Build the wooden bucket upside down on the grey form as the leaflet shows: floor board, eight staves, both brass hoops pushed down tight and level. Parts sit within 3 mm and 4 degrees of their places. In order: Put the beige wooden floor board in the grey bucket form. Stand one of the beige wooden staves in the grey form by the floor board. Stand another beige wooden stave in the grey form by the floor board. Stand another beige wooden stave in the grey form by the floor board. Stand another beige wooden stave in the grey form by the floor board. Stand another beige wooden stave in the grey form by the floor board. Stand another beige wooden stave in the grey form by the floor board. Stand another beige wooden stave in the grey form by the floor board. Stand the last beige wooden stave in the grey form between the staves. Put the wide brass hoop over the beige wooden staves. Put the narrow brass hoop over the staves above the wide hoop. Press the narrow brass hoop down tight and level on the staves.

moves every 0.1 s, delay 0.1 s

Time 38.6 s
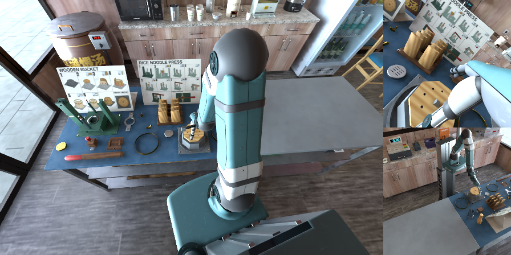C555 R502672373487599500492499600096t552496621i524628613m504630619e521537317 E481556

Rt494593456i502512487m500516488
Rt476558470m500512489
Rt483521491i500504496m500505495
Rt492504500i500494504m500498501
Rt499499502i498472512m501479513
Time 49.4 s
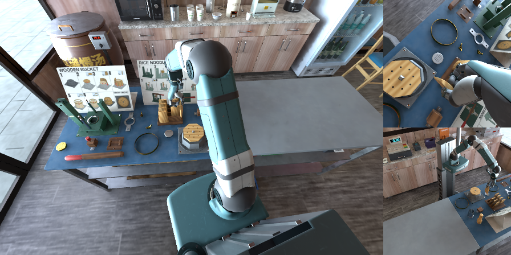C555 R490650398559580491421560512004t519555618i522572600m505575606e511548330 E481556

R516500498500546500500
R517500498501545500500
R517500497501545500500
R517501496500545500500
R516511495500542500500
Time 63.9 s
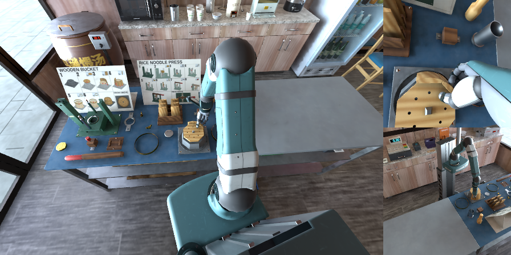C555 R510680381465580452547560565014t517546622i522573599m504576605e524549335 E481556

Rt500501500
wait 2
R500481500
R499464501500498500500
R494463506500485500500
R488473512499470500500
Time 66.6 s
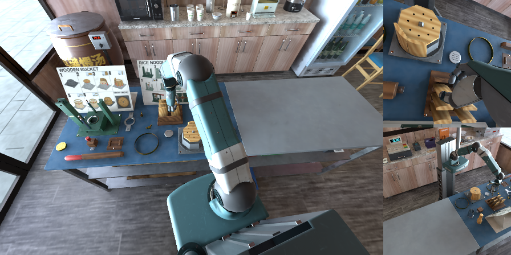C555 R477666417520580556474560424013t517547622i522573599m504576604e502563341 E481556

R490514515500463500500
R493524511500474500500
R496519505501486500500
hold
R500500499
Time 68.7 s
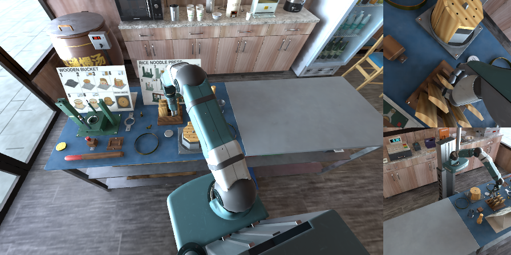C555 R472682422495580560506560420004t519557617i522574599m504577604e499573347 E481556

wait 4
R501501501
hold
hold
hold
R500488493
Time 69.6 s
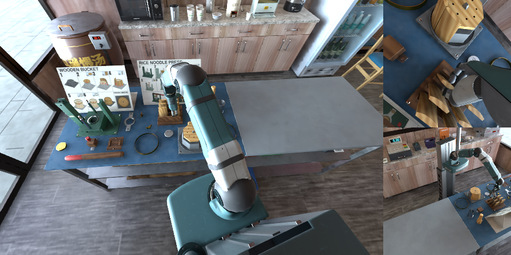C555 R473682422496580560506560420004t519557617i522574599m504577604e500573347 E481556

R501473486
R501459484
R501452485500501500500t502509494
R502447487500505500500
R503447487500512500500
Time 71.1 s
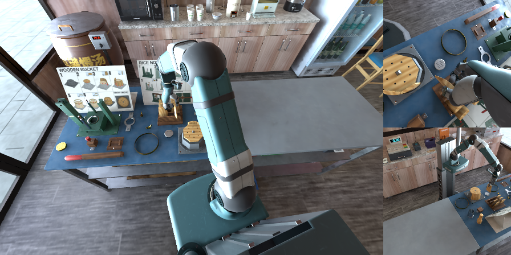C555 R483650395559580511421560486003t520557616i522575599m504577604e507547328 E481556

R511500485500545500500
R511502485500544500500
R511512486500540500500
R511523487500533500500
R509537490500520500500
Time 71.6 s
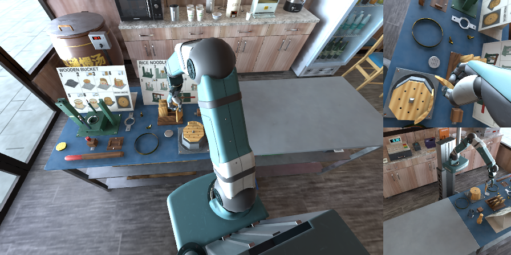C555 R488655386551580468432560542003t520557616i522575599m504577604e510545327 E481556

R506543494
R503530497500501500500
hold
hold
R500499500
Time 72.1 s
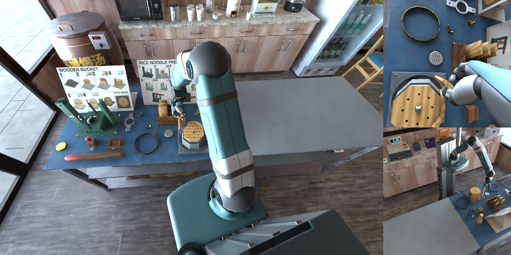C555 R490667384549580465435560547003t520557616i522575599m504577604e509549331 E481556

R500502501
R500513500
R500523499
R501527498500499500500
R503523497
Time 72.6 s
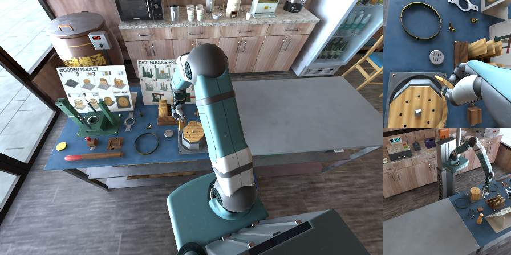C555 R490675384549580465435560546003t520557616i522575599m504577604e508552334 E481556

R506515494
R508508493
R508503493
R508501494
R506502495
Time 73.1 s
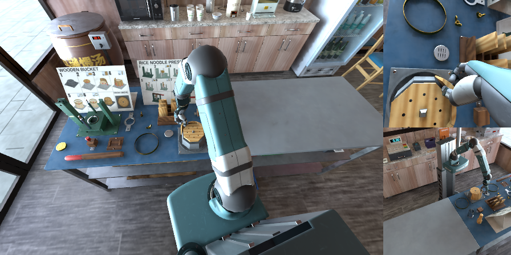C555 R493679381549580466435560546003t520557616i522574599m504577604e509553335 E481556

R504503496
hold
R501501499
Rt501507495
hold
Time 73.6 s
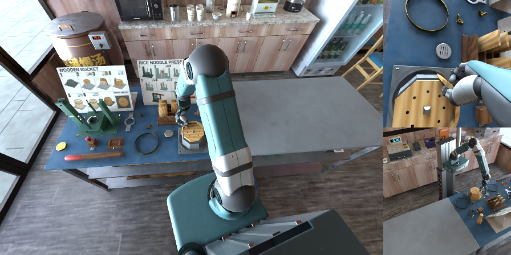C555 R494680380549580466435560546004t520557617i522574599m504577604e509552335 E481556

Rt497494504i500499500m500499500
Rt496491505i500500501
Rt496490505i500501500m500501500
Rt497492503m500501500
Rt500499500
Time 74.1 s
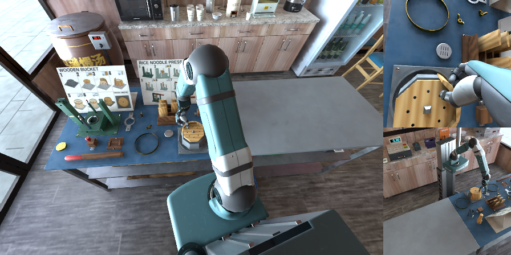C555 R494680380549580466435560546014t516547622i522574599m504577604e509553335 E481556

Rt502503498
Rt502505498i500499500
hold
hold
hold
R500483500
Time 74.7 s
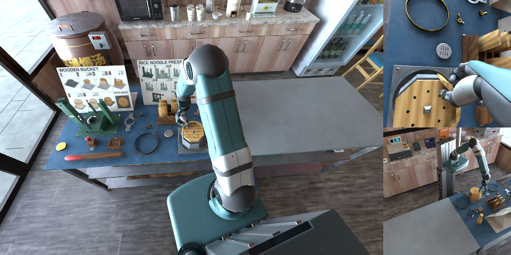C555 R494680380549580466435560546010t517551620i522574599m504577604e509553335 E481556

R499467501500498500500
R492463506500488500500
R484471513500476500500
R477484519499465500500
R475495521499459499500
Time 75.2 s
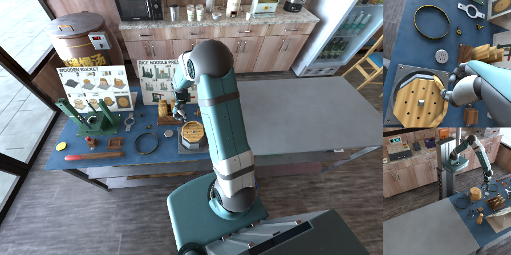C555 R490666384556580479426560530010t517551620i522574599m504577604e508548330 E481556

R473501522500457500500
R473501523500457500500
R473501524500456500500
R474501524500456500500
R474501525500456500500
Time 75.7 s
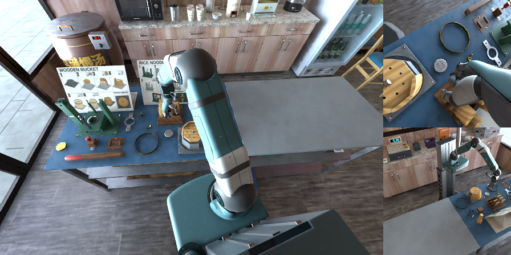C555 R476666398555580524427560468010t517551620i522574599m504577604e500556335 E481556

R474500525500456500500
R474501526500456500500
R475501527501456501500
R474501529501456501500
R475502528500458500500
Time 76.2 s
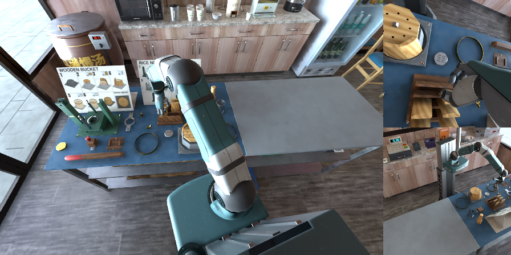C555 R461666413521580556472560425010t517551620i522574599m504577604e494566340 E481556

R480514522500467500500
R487524515501478500500
R494519508501489501500
R498507503
hold
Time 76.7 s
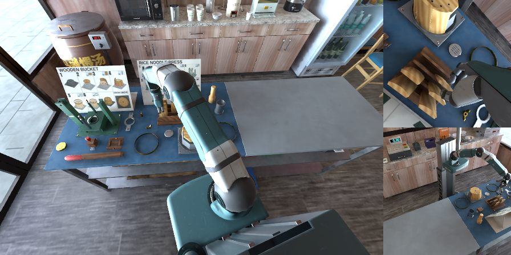C555 R453674421496580560506560420010t517551620i522574599m504577604e491576344 E481556

R501500499500500500500
R500501499
R500509499500499500500
R500516498
R500519498
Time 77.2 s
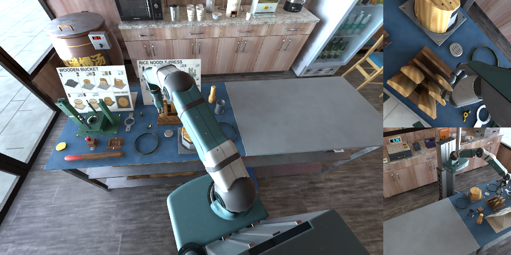C555 R453676421495580560506560420010t517551620i522574599m504577604e490578345 E481556

R500517499
R500511500
hold
hold
hold
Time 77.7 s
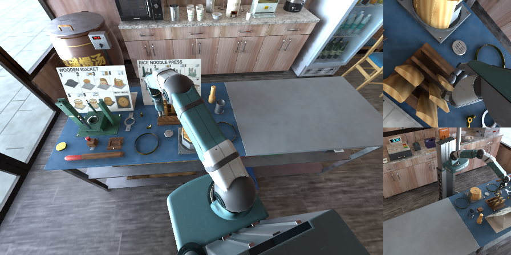C555 R453682421495580560506560420010t517551620i522574599m504577604e490580345 E481556

hold
Rt502510495
Rt502510494
Rt502510494
Rt502510494m500499500
Rt502510494
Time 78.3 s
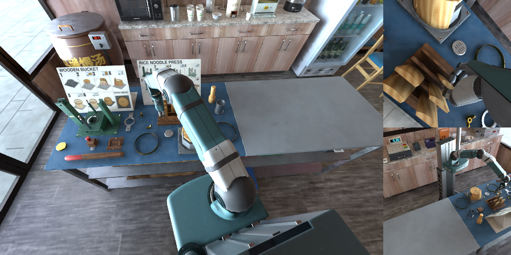C555 R453682421495580560506560420004t519558617i522575598m504578604e490580345 E481556

hold
Rt502509494
hold
Rt503509494
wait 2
R501486492
R502470485
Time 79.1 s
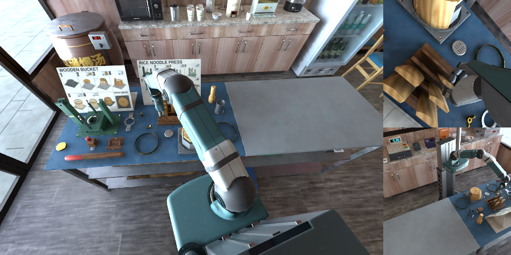C555 R453680419495580560507560420004t520558616i523575598m504578604e490578344 E481556

R501454483
R502448484500501500500t501508494
R505445486500509500500
R510448487499519500500
R516465487499532500500
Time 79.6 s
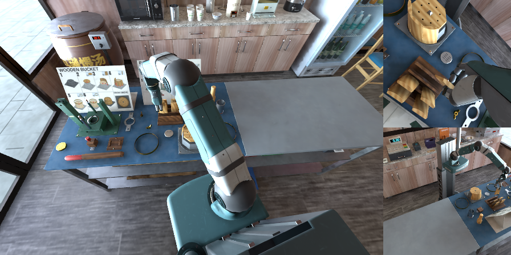C555 R455654412502579561496561421003t520558616i523576599m504578604e495559334 E481556

R521485486499542500500t500509495
R523497487499547500500
R523499488499548500500
R523499488500549500500
R523500488500548500500
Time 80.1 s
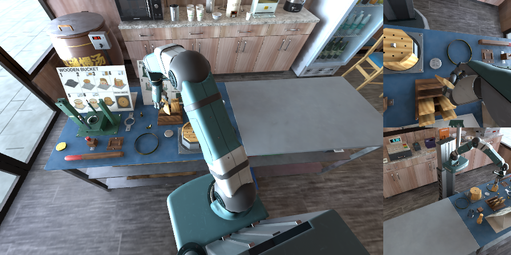C555 R469650404546580539439560449003t519558616i522576599m504578604e500553331 E481556

R523500489499548500500
R524500490499548500500
R525500490500548500500
R525500490500548500500
R525499491500548500500
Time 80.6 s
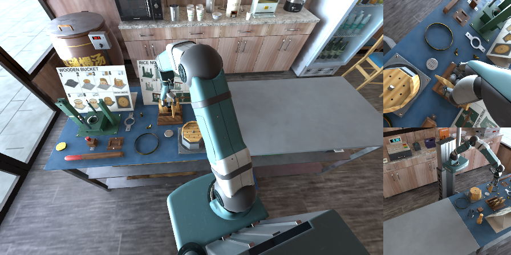C555 R482650396559580490421560513003t519558616i522576599m504578604e507549330 E481556

R526500491500548500500
R527500490500548500500
R527500489500548500500
R527499489500548500500
R527499489500547500500
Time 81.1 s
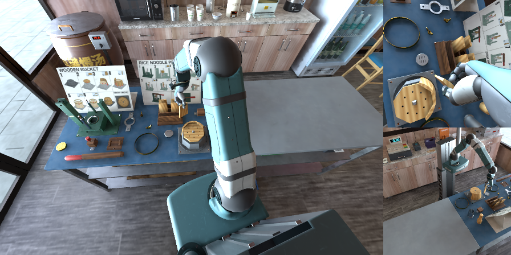C555 R495650389530580448460560569003t519558616i522576599m504578604e516544327 E481556

R528500488500547500500
R528500487500548500500
R528500487500548500500
R528500486499547500500
R528500485500547500500
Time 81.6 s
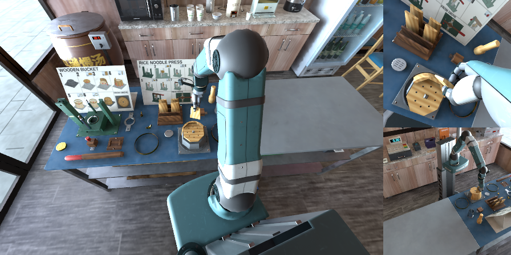C555 R507650383480580443526560575003t519559616i522576599m504578604e524538319 E481556

R527499484500548500500
R527499483500548500500
R526502483499547500500
R523511483499544500500
R517522485500539500500
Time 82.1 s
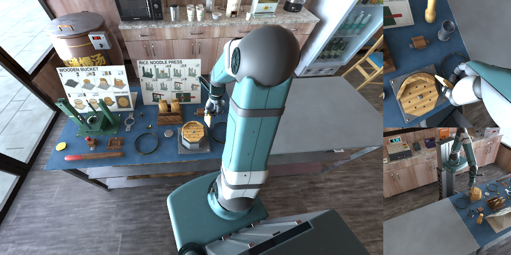C555 R520652375444580477574560530003t519559616i522576599m504578604e530533310 E481556

R507536491500524500500
R498544496500509500500
R496532499
R498512500
hold
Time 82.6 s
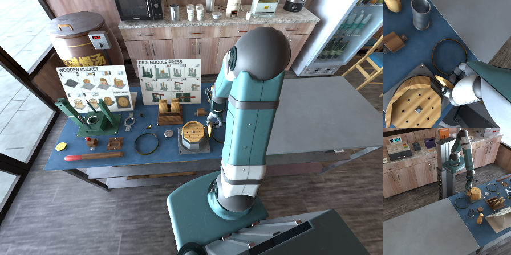C555 R520667373441580490579560513003t519559616i522576599m504578604e530537318 E481556

hold
R499513500
R497525499500501500500
R496528499
R495524500
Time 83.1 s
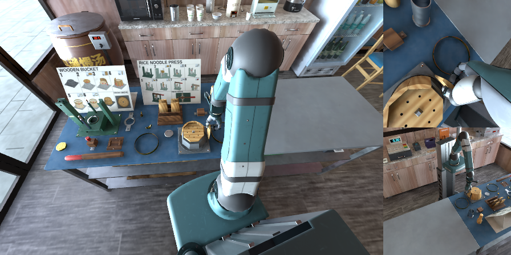C555 R519675373441580490579560513003t519559616i522576599m504578604e530540324 E481556

R492515499
R490507499
R489502499
R490501499
R493502500
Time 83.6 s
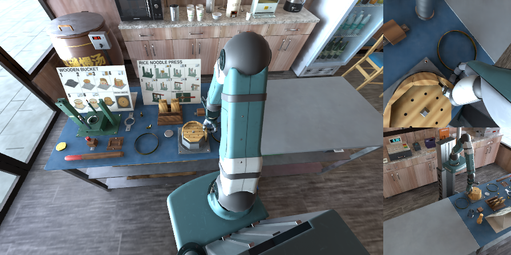C555 R515679373441580490579560513003t519558616i522575599m504578604e527543327 E481556

R495504500t502508495
R497503500
hold
Rt501507495
hold
